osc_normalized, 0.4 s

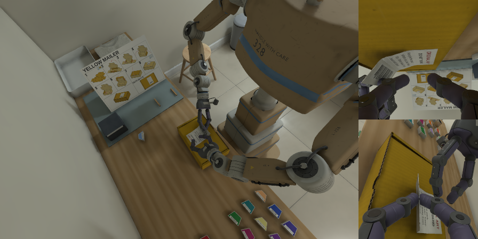R 365 -24 111, 42 77 -48, 75 0 67, 0, tips 0 -6 146, 0 6 147. L 431 9 116, 2 -82 -57, 100 1 2, 24, tips 0 20 146, 0 -20 147. Base. Camera 589 304 950, -14 -46 -88, -87 49 -11

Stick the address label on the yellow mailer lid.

[-0.012, -0.003, -0.059, -0.003, 0.035, 0.000, 1.00, 0.000, 0.000, 0.000, 0.000, 0.000, 0.000, -0.029, -0.065, -0.150, 0.000, 0.000, 0.000, 0.62, 0.000, 0.000, 0.000, 0.000, 0.000, 0.000, 0.000, 0.000, 0.000]
